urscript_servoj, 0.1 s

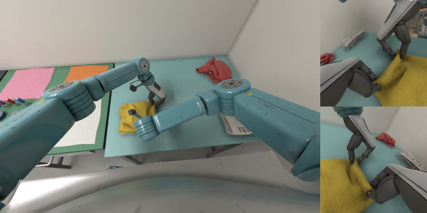R joints 64 7 -106 105 35 -109 169, 349 -19 18, 14 22 -97, 51 -85 -12, 2, tips 16 33 124, 21 50 126, 5 50 125. L joints 68 0 -81 45 94 -72 -64, 458 -17 18, -14 21 -97, 27 95 16, 2, tips 16 -32 124, 21 -49 125, 3 -50 126. Torso joints 339. Base. Head -6 60. Camera 123 -7 578, 50 -5 -87, -10 -99 0
servoj([1.1158, 0.1163, -1.8498, 1.8391, 0.6101, -1.8942, 2.9455]) # right
rq_move(249) # right
set_thumb([0.016, 0.033, 0.124]) # right
set_index([0.021, 0.050, 0.126]) # right
set_middle([0.005, 0.050, 0.125]) # right
servoj([1.1819, -0.0003, -1.4199, 0.7838, 1.6434, -1.2590, -1.1185]) # left
rq_move(249) # left
set_thumb([0.016, -0.032, 0.124]) # left
set_index([0.021, -0.049, 0.125]) # left
set_middle([0.003, -0.050, 0.126]) # left
set_torso([0.339])
set_base([0.000, 0.000, 0.0000])
set_head([-0.1052, 1.0485])

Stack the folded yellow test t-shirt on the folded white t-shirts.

servoj([1.1235, 0.1078, -1.8452, 1.8429, 0.6209, -1.9126, 2.9357]) # right
rq_move(255) # right
set_thumb([0.020, 0.072, 0.104]) # right
set_index([0.017, 0.021, 0.110]) # right
set_middle([0.005, 0.036, 0.117]) # right
servoj([1.1861, 0.0154, -1.4139, 0.8070, 1.6448, -1.2648, -1.1116]) # left
rq_move(255) # left
set_thumb([0.020, -0.073, 0.104]) # left
set_index([0.017, -0.022, 0.110]) # left
set_middle([0.005, -0.036, 0.117]) # left
